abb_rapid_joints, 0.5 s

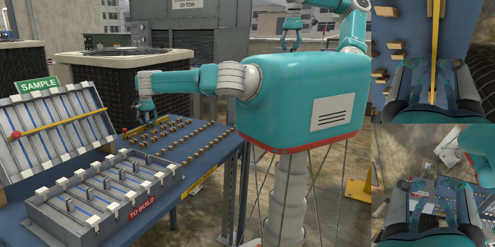R joints 134 74 -81 120 -40 97 166, 271 -197 397, 0 0 -100, 0 100 0, 40, tips 0 -27 123, 26 0 123, 0 26 123, -26 0 123. L joints 71 52 -72 57 -91 80 95, 584 391 33, 1 -1 -100, 22 97 0, 29, tips 0 20 124, 23 0 124, 0 -23 123, -23 0 123. Torso joints 442. Base. Camera -651 765 488, 85 -40 -34, -43 -90 -1
T_ROB_R: MoveAbsJ [133.9,74.4,-81.3,119.5,-40.4,97.1,166.0], vmax, fine, tool0;
T_ROB_R: g_MoveTo 39.7;
T_ROB_R: Set_thumb [0.0,-26.7,123.1];
T_ROB_R: Set_index [26.4,0.0,123.0];
T_ROB_R: Set_middle [0.0,26.4,122.9];
T_ROB_R: Set_ring [-26.4,0.0,122.9];
T_ROB_L: MoveAbsJ [70.9,52.4,-71.6,56.9,-90.7,79.9,95.1], vmax, fine, tool0;
T_ROB_L: g_MoveTo 28.9;
T_ROB_L: Set_thumb [0.0,19.5,123.6];
T_ROB_L: Set_index [22.7,0.0,123.6];
T_ROB_L: Set_middle [0.0,-22.8,123.4];
T_ROB_L: Set_ring [-22.6,0.0,123.2];
Set_torso [441.6];
Set_base [0.0,0.0,0.0];

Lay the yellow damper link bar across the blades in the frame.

T_ROB_R: g_MoveTo 40.3;
T_ROB_R: Set_thumb [0.0,-26.9,123.5];
T_ROB_R: Set_index [26.8,0.0,123.0];
T_ROB_R: Set_middle [0.0,26.8,123.0];
T_ROB_R: Set_ring [-26.8,0.0,123.0];
T_ROB_L: MoveAbsJ [70.8,52.1,-71.7,56.3,-90.6,79.9,92.9], vmax, fine, tool0;
T_ROB_L: g_MoveTo 0.0;
T_ROB_L: Set_thumb [0.0,2.6,119.5];
T_ROB_L: Set_index [0.8,0.0,117.4];
T_ROB_L: Set_middle [0.0,-1.8,118.2];
T_ROB_L: Set_ring [-3.4,0.0,117.9];
Set_base [-0.2,0.0,0.0];
